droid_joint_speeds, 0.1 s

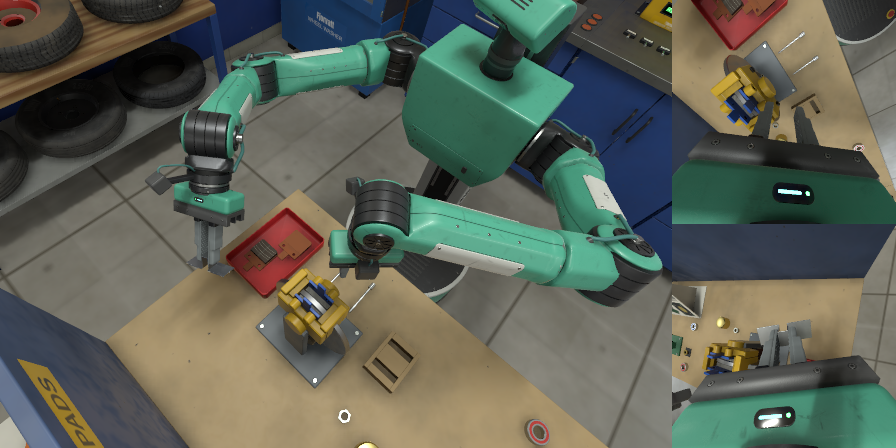R joints 92 27 -64 71 -101 77 28, 804 -132 301, 51 37 -78, 31 -92 -24, 14. L joints 114 21 -94 75 -67 98 -79, 643 74 297, -2 -5 -100, -71 70 -2, 31. Torso joints 501. Base. Camera 902 182 909, -43 -28 -86, -66 74 9

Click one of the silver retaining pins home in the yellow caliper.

[0.27, -0.42, -0.23, -0.13, -0.01, 0.64, 0.65, 1.00, 0.06, 0.38, -0.06, 0.63, 0.09, -0.38, 1.74, 0.71, 0.000, 0.000, 0.000, 0.00]
